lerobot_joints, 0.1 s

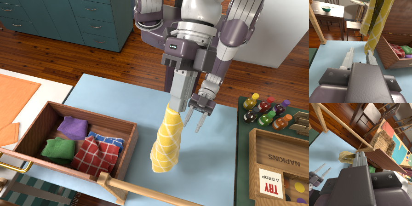R joints -30 41 -27 83 -26 49 -9, 597 34 1336, 65 -1 -76, 58 -64 51, 2. L joints -12 3 96 80 -1 -71 0, 464 97 1007, 93 -22 -30, -23 -97 1, 40. Torso joints 822. Base. Camera 810 39 1657, -53 -14 -84, -27 96 1
{"right_j1.pos": -29.9, "right_j2.pos": 41.0, "right_j3.pos": -26.5, "right_j4.pos": 83.5, "right_j5.pos": -26.4, "right_j6.pos": 48.9, "right_j7.pos": -8.7, "right_grip.pos": 2, "left_j1.pos": -12.4, "left_j2.pos": 2.5, "left_j3.pos": 96.2, "left_j4.pos": 79.7, "left_j5.pos": -1.0, "left_j6.pos": -70.8, "left_j7.pos": 0.5, "left_grip.pos": 42, "t1.pos": 822.2, "forward.pos": 0.0, "left.pos": 0.0, "turn_left.pos": 0.0}

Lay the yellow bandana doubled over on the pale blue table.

{"right_j1.pos": -31.0, "right_j2.pos": 41.9, "right_j3.pos": -26.6, "right_j4.pos": 82.3, "right_j5.pos": -28.2, "right_j6.pos": 50.2, "right_j7.pos": -2.5, "right_grip.pos": 2, "left_j1.pos": -12.4, "left_j2.pos": 2.5, "left_j3.pos": 96.2, "left_j4.pos": 79.7, "left_j5.pos": -1.0, "left_j6.pos": -70.8, "left_j7.pos": 0.5, "left_grip.pos": 42, "t1.pos": 822.2, "forward.pos": 0.0, "left.pos": 0.1, "turn_left.pos": 0.0}
